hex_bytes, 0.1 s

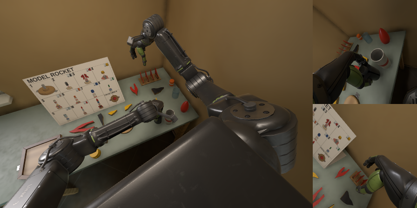R -95 399 560, 0 100 1, -70 -1 72, 72, tips 15 4 124, 24 90 125, 6 91 125, -10 40 66, -21 39 60. L 9 568 306, -1 100 0, -29 -1 -96, 43, tips 16 -14 124, 24 -73 126, 7 -72 125, -9 -40 60, -21 -39 54. Base. Camera 673, 0 83 55, 100 0 0

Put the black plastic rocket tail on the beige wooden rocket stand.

80080080080080080040080080080080080080080080080080080080080080080072D85577E8007FF834B3F800800800800800800800800800800800800800800800800800800
